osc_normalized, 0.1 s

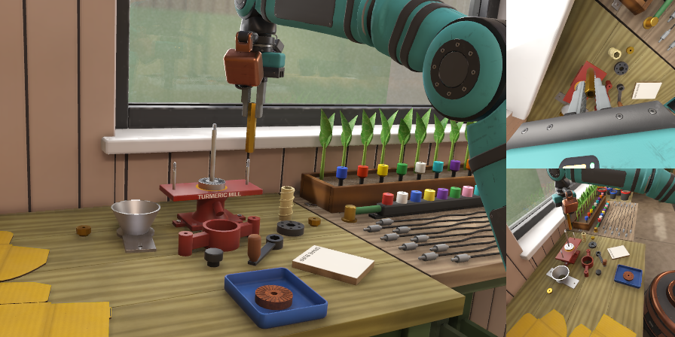R 891 158 224, 0 0 -100, -60 -80 0, 16. Camera -184 552 372, 91 -34 -23, -34 -94 7

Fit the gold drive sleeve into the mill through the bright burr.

[-0.037, 0.094, 0.100, -0.002, 0.001, -0.061, 1.00]
